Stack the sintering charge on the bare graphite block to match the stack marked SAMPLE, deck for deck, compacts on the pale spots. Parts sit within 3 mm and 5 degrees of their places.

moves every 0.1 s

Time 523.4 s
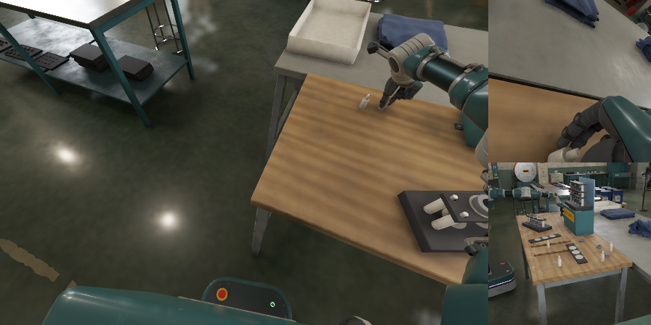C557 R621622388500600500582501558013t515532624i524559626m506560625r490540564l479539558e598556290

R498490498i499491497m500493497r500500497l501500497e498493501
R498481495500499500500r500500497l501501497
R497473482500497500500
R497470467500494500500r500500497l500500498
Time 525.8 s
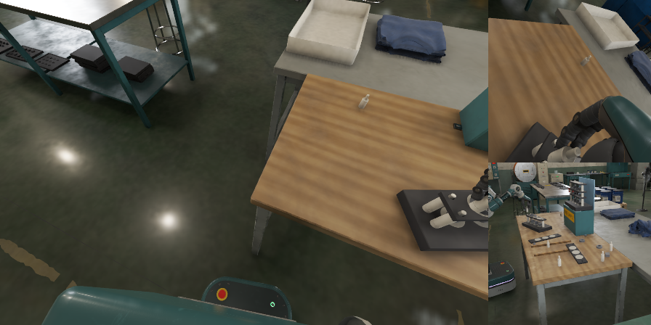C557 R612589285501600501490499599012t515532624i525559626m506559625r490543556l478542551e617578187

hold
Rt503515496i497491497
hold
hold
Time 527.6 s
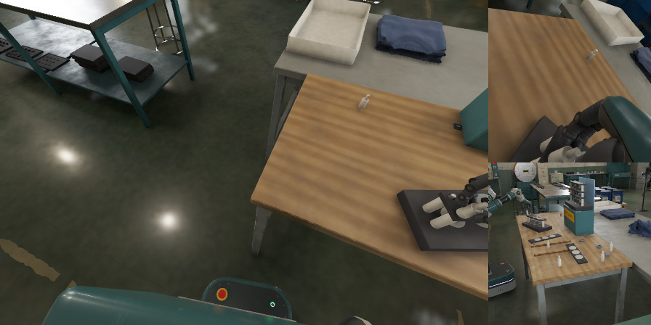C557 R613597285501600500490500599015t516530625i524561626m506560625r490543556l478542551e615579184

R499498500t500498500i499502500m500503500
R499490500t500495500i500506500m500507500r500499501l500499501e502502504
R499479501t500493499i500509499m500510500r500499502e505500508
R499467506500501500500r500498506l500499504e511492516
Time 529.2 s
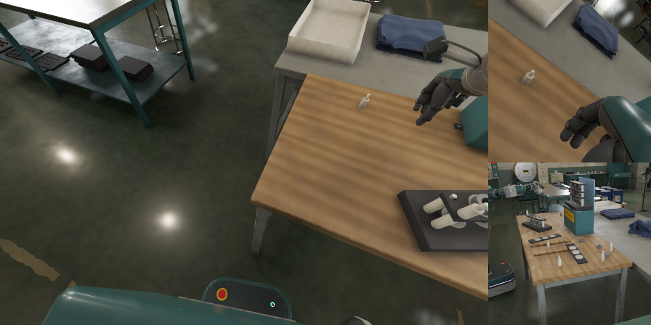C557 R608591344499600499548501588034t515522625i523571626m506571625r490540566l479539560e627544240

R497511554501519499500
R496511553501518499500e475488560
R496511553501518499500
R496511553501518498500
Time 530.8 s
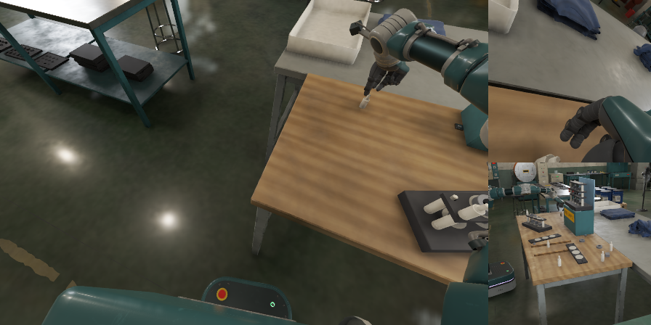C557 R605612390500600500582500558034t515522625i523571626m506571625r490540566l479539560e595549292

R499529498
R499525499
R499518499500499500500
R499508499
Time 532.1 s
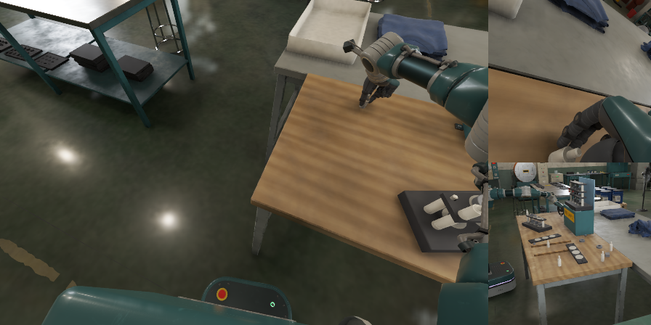C557 R605622390500600500581500558015t515531625i524560626m506562626r490540566l479539560e595554293

Rt500500499i500499500m500495500
Rt500503499i500497499m500499499
Rt501509497i499495498m500497498r500500499l500500499
Rt501515496i499493498m500496498r500500497l500500497
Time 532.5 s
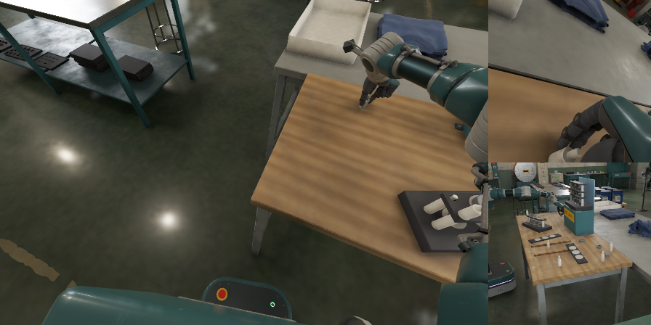C557 R605622390500600500581500558014t515531624i524559626m506561625r490540565l479539559e595554293

Rt501513497l501500497
R499498498t501511497r500500497
R499491498r500500497l501501497
R501482496
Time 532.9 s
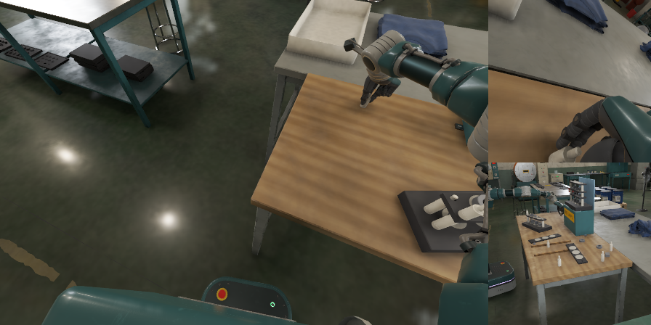C557 R605620390500600500581500558013t515533624i524559626m506561625r490540561l479540555e595554292

R506474486r500500497l500500498e514484487
R513472474t502511497m499495498r500500497l500500498e524480478
R521474463e532482468
R524478457t502512496i498492497m500494497r499501498l500501498e534486462
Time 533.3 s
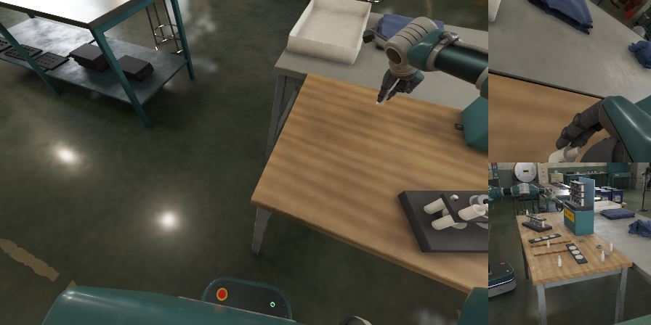C557 R612609378500600501581499558012t515533624i524559626m506561625r491540558l479540553e605546283

R525482455t502513496
R525485455t502515495i498491496m500493497l500501499
R526487455i499492497r500501499l500501499
R526487454
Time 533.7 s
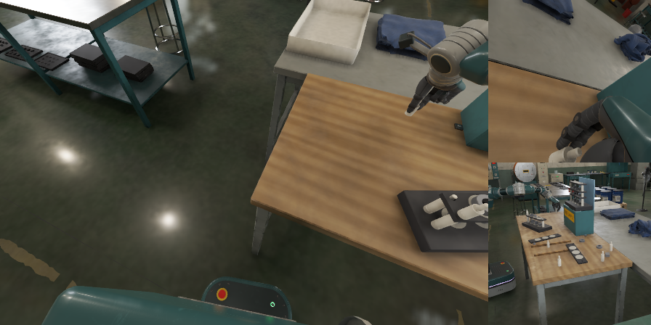C557 R623603360501600501581499558012t515533624i524558625m506560625r490541557l478541551e618543265

R526487454r500502499
R526488454e518503453
R526488455e515505453
R526488455t502513497m500495498e512508454
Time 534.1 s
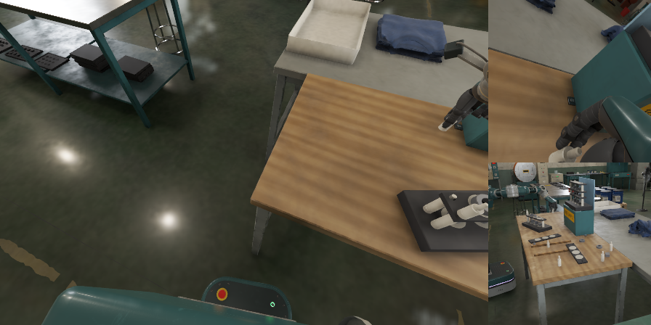C557 R635598342501600501581499558012t515533624i524558625m506560625r490543556l478541551e626545245

R526488455499500501500t502510497i498494498
R525489454m500496498
R525488454t502511497
R526488454
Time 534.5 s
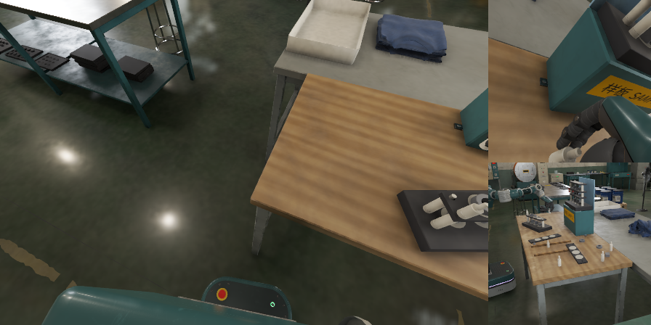C557 R645594325500600500581500558013t515532624i524559626m507560625r490543556l478541551e629551226

R526488455
R526489455
R526489455
R526490455
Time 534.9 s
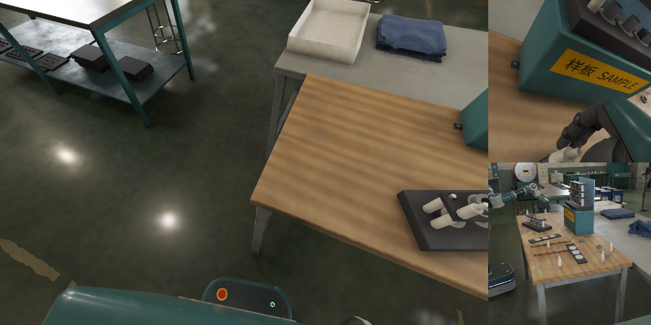C557 R658589304501600500581499558013t515532624i524559626m507560625r490543556l478541551e627559210

R525493456e492523472
R524496459
R518501468
R512505478
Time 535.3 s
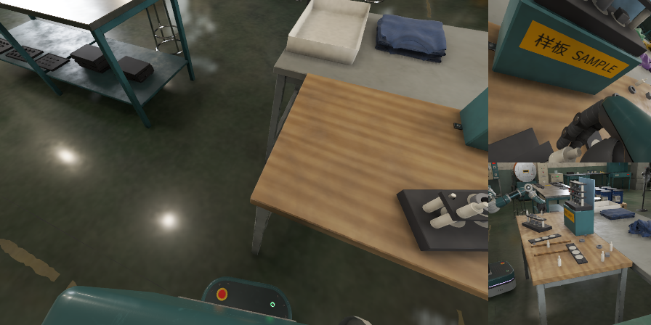C557 R667588290501600500581499558013t515532624i524559626m507560625r490543556l478541551e624568199

R505505490500500500500
hold
hold
hold
hold
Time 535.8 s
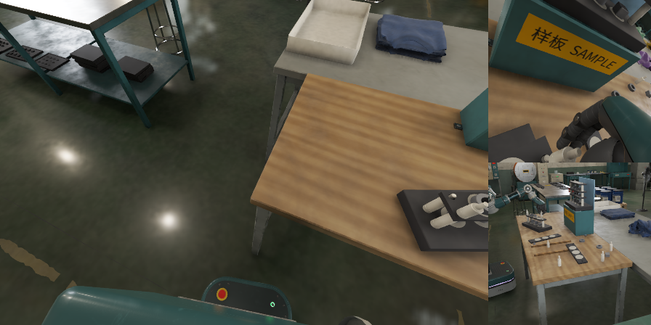C557 R669589288501600500581499558013t515532624i524559626m507560625r490543556l478541551e623569197

R500506502501500501500
R501512504
R501513503501500501500
R499510502
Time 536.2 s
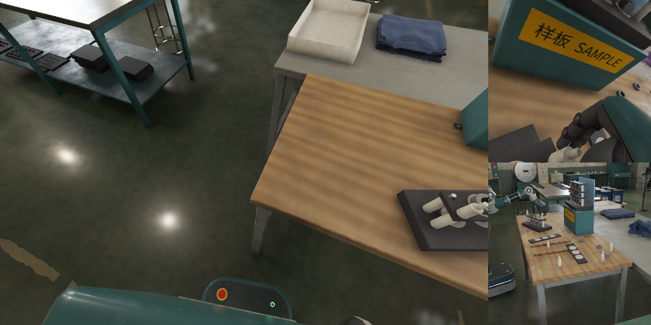C557 R669594289499600501581500558013t515532624i524559626m507560625r490543556l478541551e623569197

R499509500
R499507499
R499504499
hold
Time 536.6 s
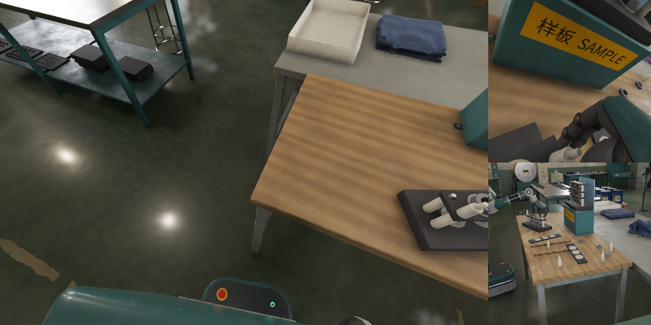C557 R670596289499600502581500558013t515532624i524559626m506560625r490543556l478541551e623569197

hold
Rt501506499i500497499m500498500
R498501500t500499500i500499500m500499500
Ri500501500m500501500
R499500499t500499500i500502500m500502500
R499499499t500498500i500503500m500503500
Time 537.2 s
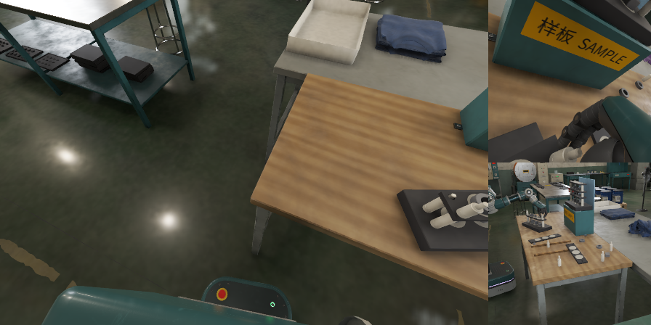C557 R669597289499600502581500558016t515530625i524560626m507562625r490543556l478541551e623569197

R499497499t500497500i500503500m500503500
R499492500t500492500i500510500m500508500r500498503l500500502
R499487500t500488500i500514500m500513500r500497504l500499503
R498481500t500485500i500517500m500517501r500498506l501498506
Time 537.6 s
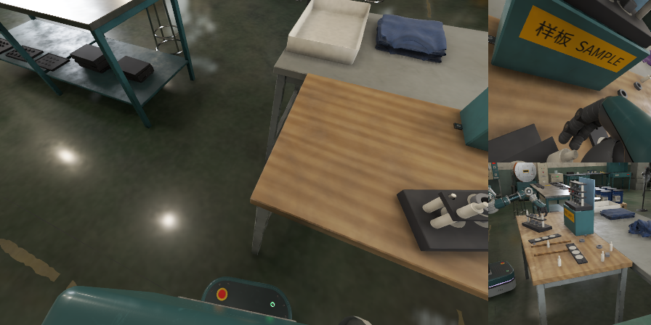C557 R669594289499600502581500558033t515523625i524570626m507570625r490541559l478541553e623568197

R499477499m500511500e502500506
R499478499l500500503
R499483500r500500502l500500502
R499491500r500500502l500500502
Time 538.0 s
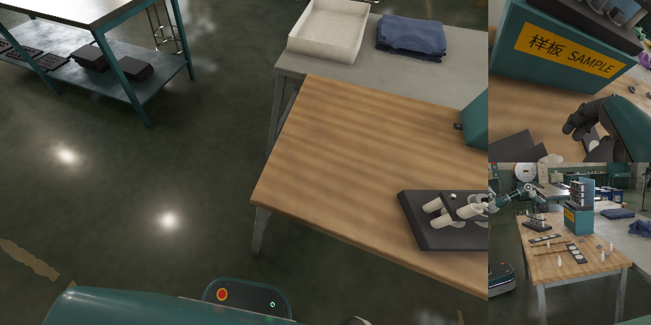C557 R669586289499600502581500558055t515512625i524581626m507581625r490540563l478540558e624568199

Rr500500502
R499499499r500500502
hold
hold
B499498500
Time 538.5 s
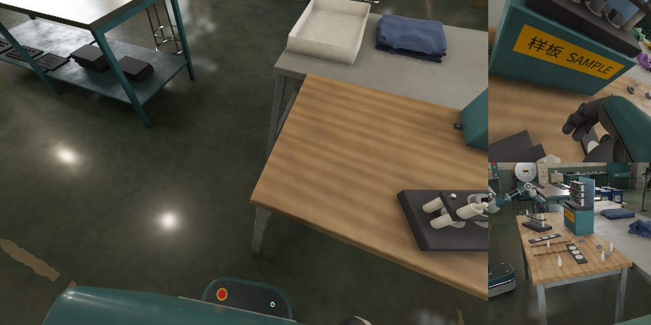C557 R669585289499600502581500558055t515512625i524581626m507581625r490540566l478540559e624567200

B498494500
B497490500
B497485500
B496481500
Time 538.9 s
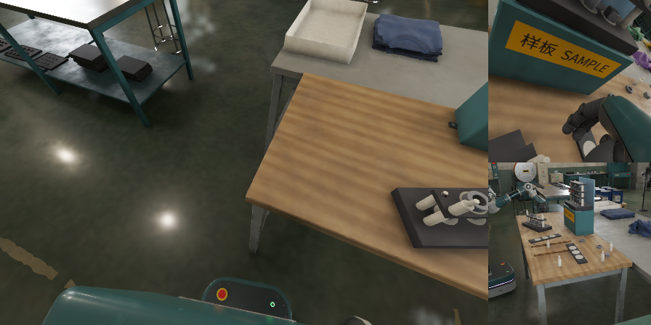C557 R670585289499600502581500558055t515512625i524581626m507581625r490540566l478540559e624567200

B494478500
B493475500
B492471500
B491467500
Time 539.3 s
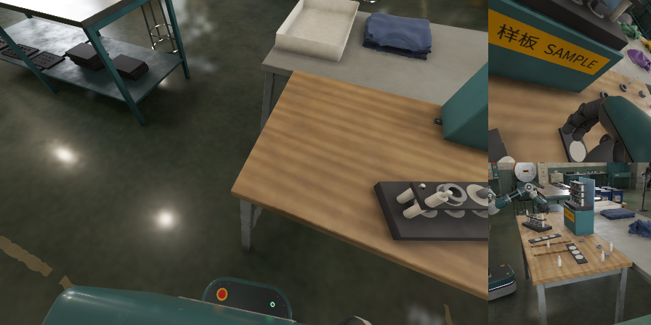C557 R670585289499600502581500558055t515512625i524581626m507581625r490540566l478540559e625567200

B490464500
B490461500
B489459501
B489456501
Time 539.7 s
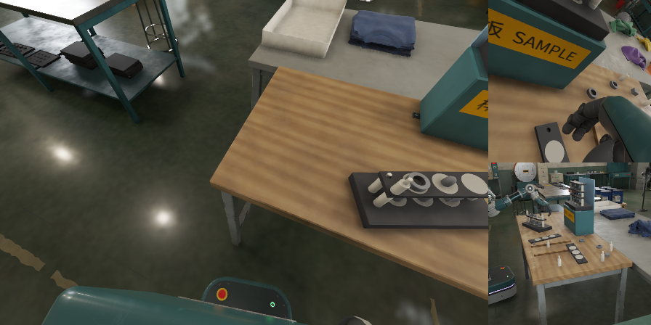C557 R670585289499600502581500558055t515512625i524581626m507581625r490540566l478540559e622567200

B488454500
B488452500
B487451500
B487450500
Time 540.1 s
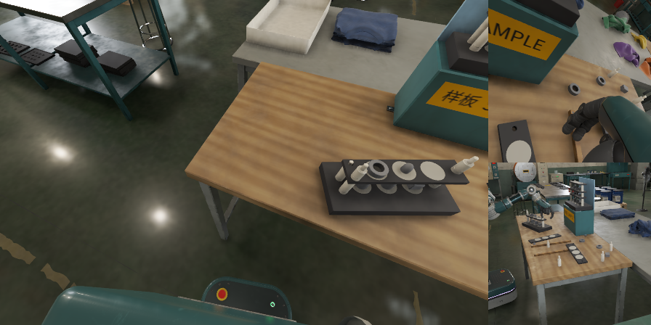C557 R670585289499600502581500558055t515512625i524581626m507581625r490540566l478540559e622567201

B486450500
B486449501
B486449501
B487449500
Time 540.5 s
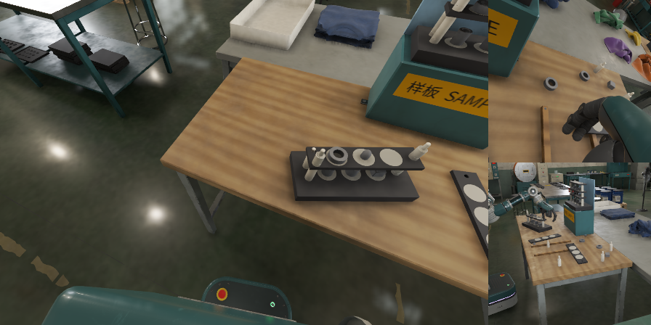C557 R669585289499600502581500558055t515512625i524581626m507581625r490540566l478540559e622567201

B487450500
B487450500
B487452500
B488453500
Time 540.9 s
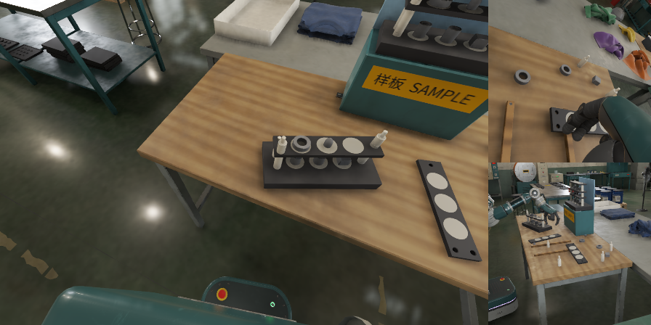C557 R669585289499600502581500558055t515512625i524581626m507581625r490540566l478540559e622567201

B489456500
R498499500 B489458501
B489460500
B490463500
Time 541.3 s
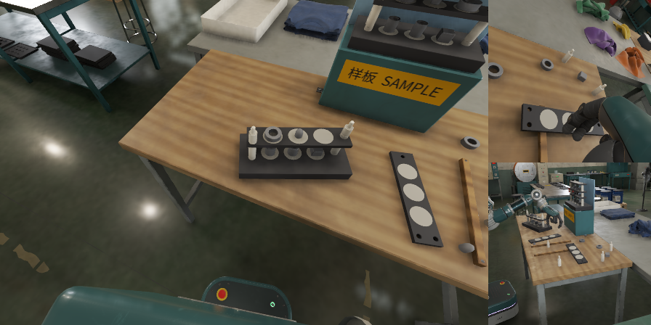C557 R669585289499600502581500558055t515512625i524581626m507581625r490540566l478540559e622567201

B491466500
B492470500
B493473500
B494477500
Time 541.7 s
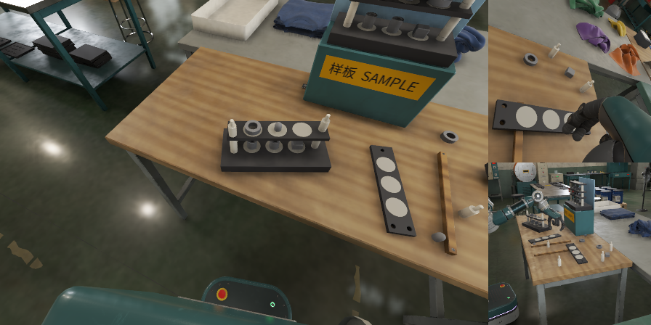C557 R669585289499600502581500558055t515512625i524581626m507581625r490540566l478540559e623567200

B495480501
B496484501
B497488500
B498493500
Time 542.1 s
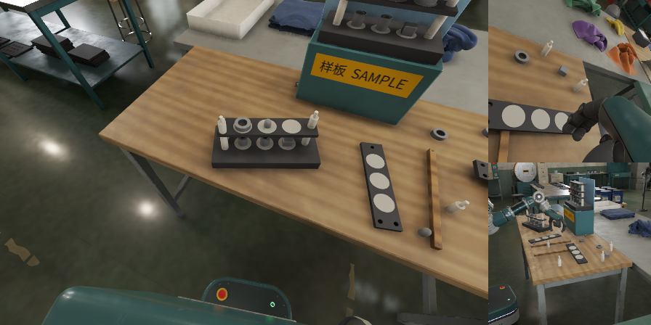C557 R669585289499600502581500558055t515512625i524581626m507581625r490540566l478540559e623567200

hold
hold
hold
hold
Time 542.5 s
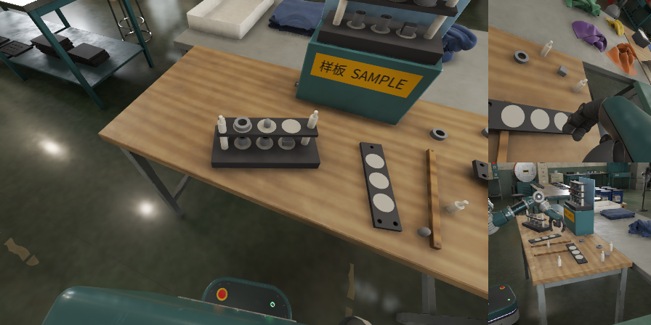C557 R669585289499600502581500558055t515512625i524581626m507581625r490540566l478540559e624567200

hold
R497502507
R495505517
R492509530500497500500
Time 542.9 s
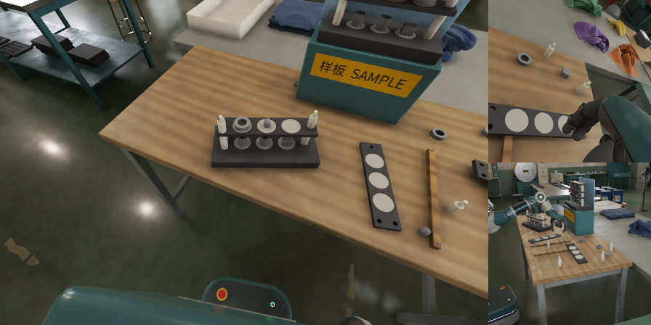C557 R668587294499600502581500558055t515512625i524581626m507581625r490540566l478540559e625566202

R491513539500494500500
R489516545500491500500
R488517548500489499500
R488517550500487499500
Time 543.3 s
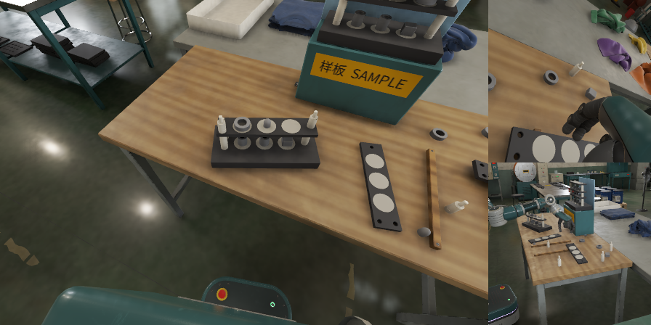C557 R664594313499600501572500569055t515512625i524581626m507581625r490540566l478540559e628558212

R488517550500486500500
R488517550501487500500
R488517550501487499500e498483543
R489517549501487499500
